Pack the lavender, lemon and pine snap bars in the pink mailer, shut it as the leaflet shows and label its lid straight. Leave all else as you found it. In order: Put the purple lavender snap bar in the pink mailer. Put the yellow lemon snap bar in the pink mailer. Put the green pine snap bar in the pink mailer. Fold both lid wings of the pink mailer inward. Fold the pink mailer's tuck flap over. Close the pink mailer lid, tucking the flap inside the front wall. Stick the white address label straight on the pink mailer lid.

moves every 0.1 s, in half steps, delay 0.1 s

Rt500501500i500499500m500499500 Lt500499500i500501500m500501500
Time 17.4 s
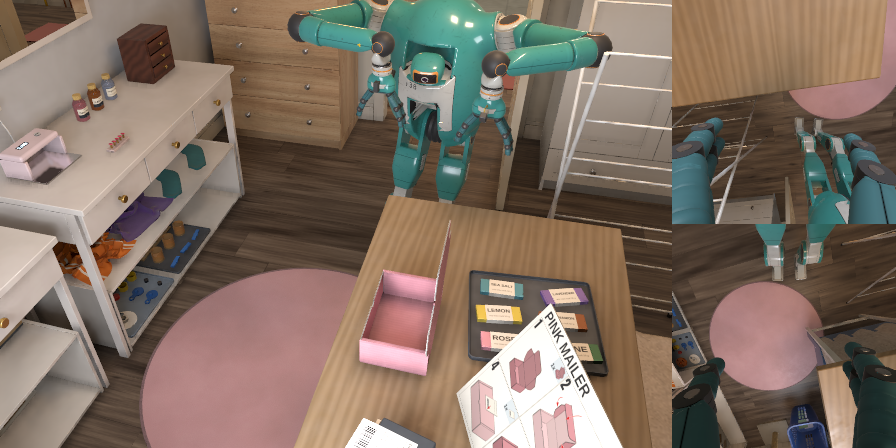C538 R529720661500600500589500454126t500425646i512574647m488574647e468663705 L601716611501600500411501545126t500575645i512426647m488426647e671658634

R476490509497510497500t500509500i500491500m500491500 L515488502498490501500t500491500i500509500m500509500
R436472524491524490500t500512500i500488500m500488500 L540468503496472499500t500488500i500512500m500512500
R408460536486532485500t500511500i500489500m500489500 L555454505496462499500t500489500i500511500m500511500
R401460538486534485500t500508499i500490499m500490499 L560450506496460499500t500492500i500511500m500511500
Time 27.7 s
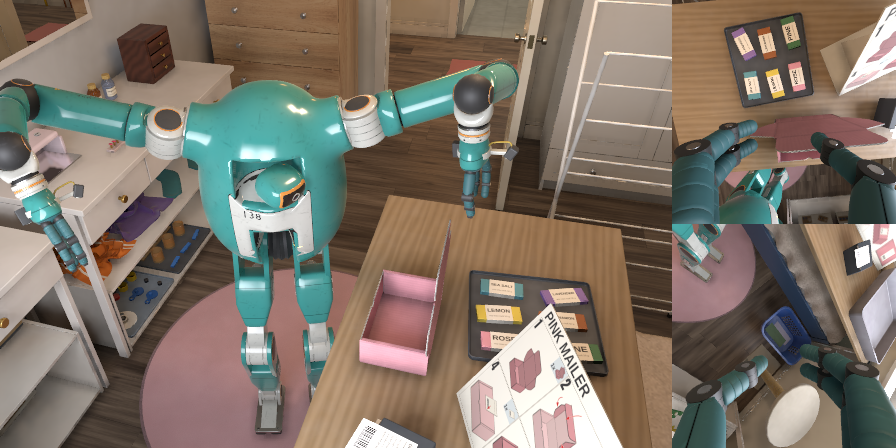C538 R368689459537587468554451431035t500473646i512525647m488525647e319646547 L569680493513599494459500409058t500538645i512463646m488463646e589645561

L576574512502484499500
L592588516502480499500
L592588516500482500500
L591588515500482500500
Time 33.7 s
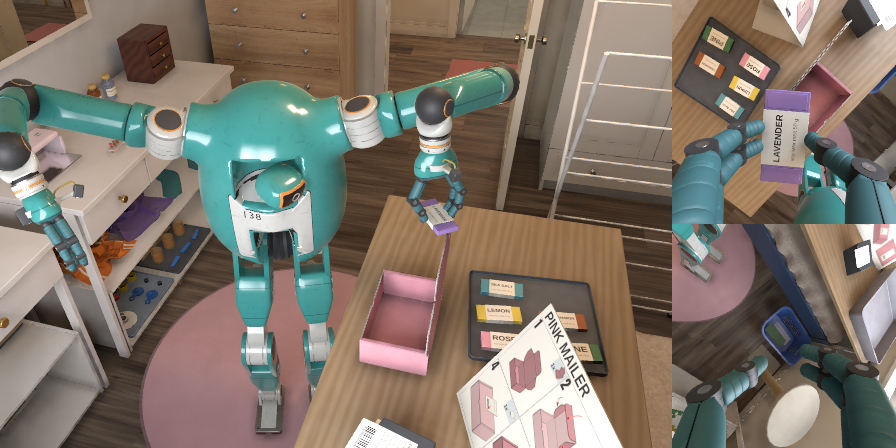C538 R368689459537587468554451431035t500473646i512525647m488525647e319646547 L547688493509599488406505467043t500530645i512471647m488470646e589646557

L440562482501538502500
L462580483498536501500
L480600480498532501500
L493616480501530502500
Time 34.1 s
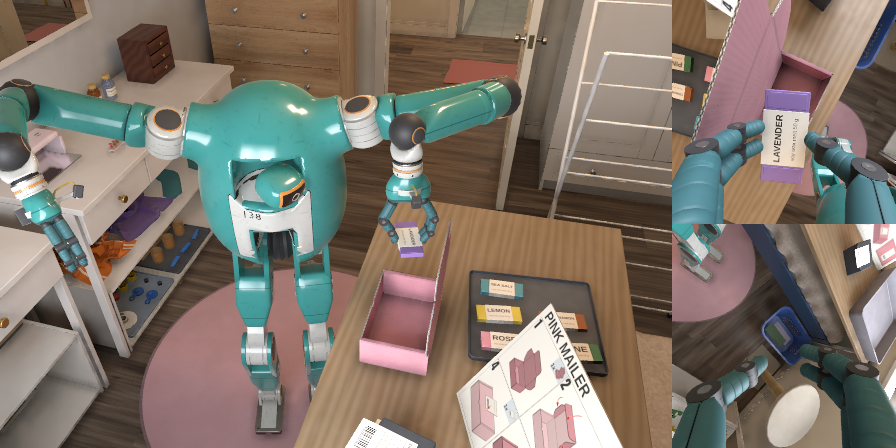C538 R368689459537587468554451431035t500473646i512525647m488525647e319646547 L535702489506599486400505495043t500530645i512471647m488470646e588648546

L502620480500530500500
L503622479498530501500e504536483
L505624478498530501500e502540477
L504614481499528498500
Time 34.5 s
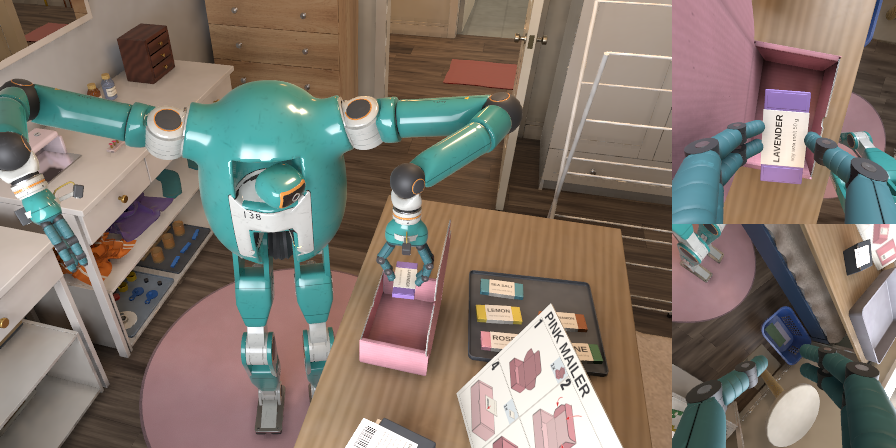C538 R368689459537587468554451431035t500473646i512525647m488525647e319646547 L534728485501599486402504518043t500530645i512471647m488470646e589656541

L504570489499516498500
L502524496
hold
hold
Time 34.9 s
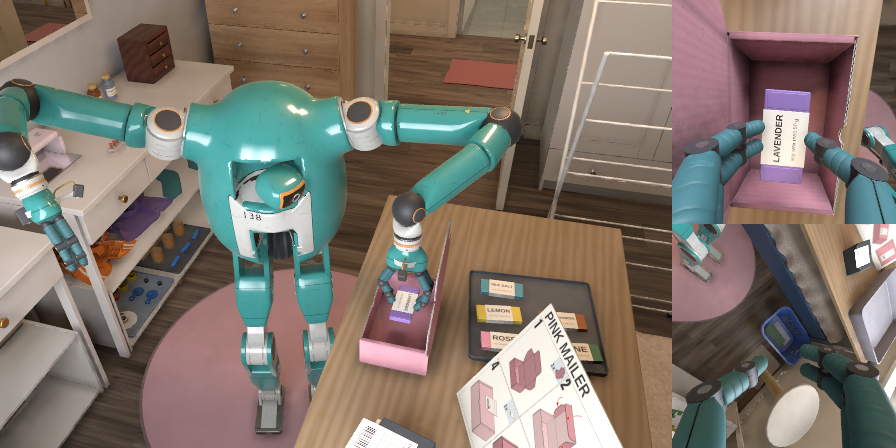C538 R368689459537587468554451431035t500473646i512525647m488525647e319646547 L535741483500599486404504528043t500530645i512471647m488470646e589663537

hold
hold
L501536502
L500574503
L498586501
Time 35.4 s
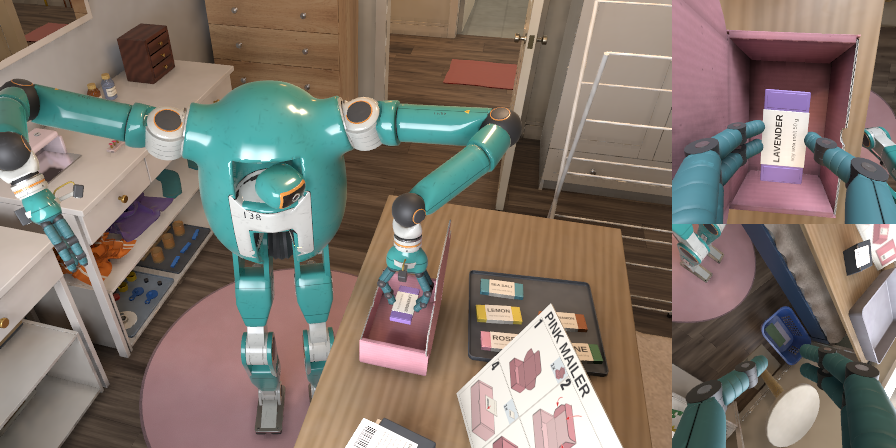C538 R368689459537587468554451431035t500473646i512525647m488525647e319646547 L535746483500599486404504527043t500530645i512471647m488470646e589667536

L500576500
L500556500
L498538501
L500520500
